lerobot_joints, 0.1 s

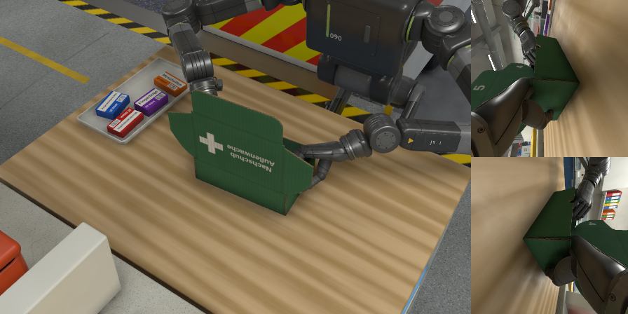R joints 76 47 -67 102 80 -44 -58, 591 -114 22, 66 7 -74, -6 100 4, 3, tips 9 37 122, 19 54 124, 5 56 123, -13 57 122, -29 57 110. L joints 77 53 -72 112 63 -32 -32, 569 113 32, 70 -9 -71, -9 97 -21, 6, tips 10 -38 121, 21 -57 123, 4 -60 123, -13 -62 121, -28 -64 109. Torso joints 191. Base. Camera 1329 466 953, -58 -40 -71, -56 83 0
{"right_j1.pos": 76.3, "right_j2.pos": 47.2, "right_j3.pos": -67.1, "right_j4.pos": 101.5, "right_j5.pos": 80.1, "right_j6.pos": -43.5, "right_j7.pos": -58.5, "right_grip.pos": 3, "right_thumb_x.pos": 9.5, "right_thumb_y.pos": 36.6, "right_thumb_z.pos": 122.1, "right_index_x.pos": 18.9, "right_index_y.pos": 54.1, "right_index_z.pos": 123.8, "right_middle_x.pos": 5.1, "right_middle_y.pos": 55.6, "right_middle_z.pos": 123.4, "right_ring_x.pos": -12.9, "right_ring_y.pos": 56.9, "right_ring_z.pos": 121.9, "right_little_x.pos": -29.1, "right_little_y.pos": 57.3, "right_little_z.pos": 110.0, "left_j1.pos": 76.5, "left_j2.pos": 53.1, "left_j3.pos": -72.3, "left_j4.pos": 111.7, "left_j5.pos": 62.7, "left_j6.pos": -32.3, "left_j7.pos": -31.7, "left_grip.pos": 6, "left_thumb_x.pos": 9.8, "left_thumb_y.pos": -38.0, "left_thumb_z.pos": 120.9, "left_index_x.pos": 20.9, "left_index_y.pos": -57.5, "left_index_z.pos": 123.3, "left_middle_x.pos": 4.4, "left_middle_y.pos": -60.1, "left_middle_z.pos": 123.0, "left_ring_x.pos": -12.7, "left_ring_y.pos": -61.6, "left_ring_z.pos": 121.5, "left_little_x.pos": -28.4, "left_little_y.pos": -63.9, "left_little_z.pos": 109.5, "t1.pos": 191.3, "forward.pos": 0.0, "left.pos": 0.0, "turn_left.pos": 0.0}

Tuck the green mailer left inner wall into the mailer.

{"right_j1.pos": 75.6, "right_j2.pos": 47.3, "right_j3.pos": -67.3, "right_j4.pos": 101.7, "right_j5.pos": 80.0, "right_j6.pos": -42.8, "right_j7.pos": -59.4, "right_grip.pos": 1, "right_thumb_x.pos": 14.6, "right_thumb_y.pos": 70.6, "right_thumb_z.pos": 104.1, "right_index_x.pos": 19.9, "right_index_y.pos": 35.1, "right_index_z.pos": 113.9, "right_middle_x.pos": 4.5, "right_middle_y.pos": 48.5, "right_middle_z.pos": 120.1, "right_ring_x.pos": -13.0, "right_ring_y.pos": 55.0, "right_ring_z.pos": 120.5, "right_little_x.pos": -29.1, "right_little_y.pos": 55.6, "right_little_z.pos": 109.4, "left_j1.pos": 75.9, "left_j2.pos": 52.5, "left_j3.pos": -73.1, "left_j4.pos": 110.4, "left_j5.pos": 63.3, "left_j6.pos": -31.8, "left_j7.pos": -32.4, "left_grip.pos": 0, "left_thumb_x.pos": 18.8, "left_thumb_y.pos": -64.4, "left_thumb_z.pos": 108.4, "left_index_x.pos": 20.5, "left_index_y.pos": -44.7, "left_index_z.pos": 118.5, "left_middle_x.pos": 4.4, "left_middle_y.pos": -56.2, "left_middle_z.pos": 121.9, "left_ring_x.pos": -12.5, "left_ring_y.pos": -57.8, "left_ring_z.pos": 120.3, "left_little_x.pos": -27.3, "left_little_y.pos": -61.1, "left_little_z.pos": 109.2, "t1.pos": 190.2, "forward.pos": -0.1, "left.pos": 0.0, "turn_left.pos": 0.0}
